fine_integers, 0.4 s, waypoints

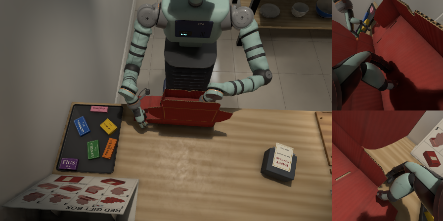R 549 -216 895, -14 23 -96, 98 18 -10, 30, tips 13 18 104, 18 61 105, 3 61 106. L 488 36 878, 11 12 -99, -27 96 9, 30, tips 13 -18 105, 18 -60 105, 4 -61 105. Base. Camera 980 -50 1924, -43 -6 -90, -8 100 -3
54932,-21584,89463,-18632,-22010,-1214,3049,1287,1799,10413,1754,6083,10506,341,6132,10577,48788,3601,87763,-4083,29860,1636,2999,1264,-1782,10454,1794,-6007,10504,374,-6076,10525,0,0,0

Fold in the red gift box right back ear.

50590,-19708,89448,-15790,-24959,-2779,3039,1312,1761,10378,1724,6047,10485,342,6128,10581,48682,3693,86944,-4045,29896,1854,3558,1276,-1762,10459,1977,-7204,10620,375,-6081,10522,17,-1,1
